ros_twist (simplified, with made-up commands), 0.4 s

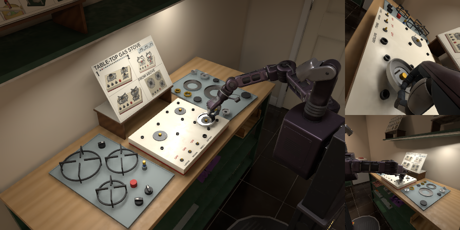R 542 -58 866, 0 0 -100, 30 95 0, 0, tips 15 32 90, 16 44 91, 6 38 53, -9 36 48, -18 35 43. Base. Camera -245 882 1873, 59 -50 -64, -64 -76 0

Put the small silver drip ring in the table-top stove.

twist: {linear: {x: 0.000, y: -0.002, z: -0.031}, angular: {x: 0.00, y: 0.00, z: 0.00}}
gripper: {position: 0.000}
thumb: {thumb_x: 0.000, thumb_y: 0.000, thumb_z: 0.000}
index: {index_x: 0.000, index_y: 0.000, index_z: 0.000}
middle: {middle_x: 0.000, middle_y: 0.000, middle_z: 0.000}
ring: {ring_x: 0.000, ring_y: 0.000, ring_z: 0.000}
little: {little_x: 0.000, little_y: 0.000, little_z: 0.000}
cmd_vel: {linear: {x: 0.000, y: 0.000}, angular: {z: 0.000}}
